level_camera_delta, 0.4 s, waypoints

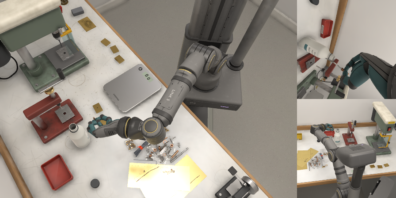R -160 731 315, -57 37 73, -80 -6 -60, 0, tips 15 33 90, 16 45 92, 6 38 53. Camera 953, 2 88 47, 100 -2 0

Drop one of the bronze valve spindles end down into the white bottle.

R419497499520479519500t501506497i501494497m500500500
